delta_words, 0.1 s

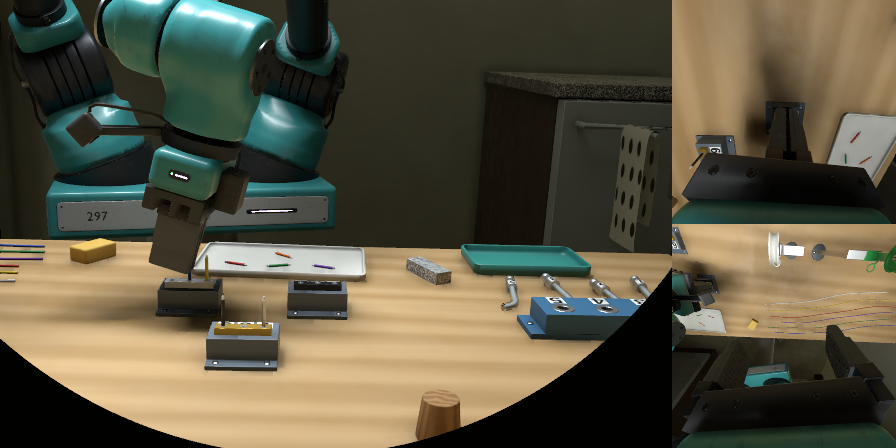R -384 -78 623, 0 100 0, -96 0 -27, 94. L -144 194 644, -25 97 3, 9 -1 100, 2. Camera 1067, 1 24 97, 100 -3 0

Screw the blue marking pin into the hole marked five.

R right 0 L right 2 away 4 cw 22 close 2
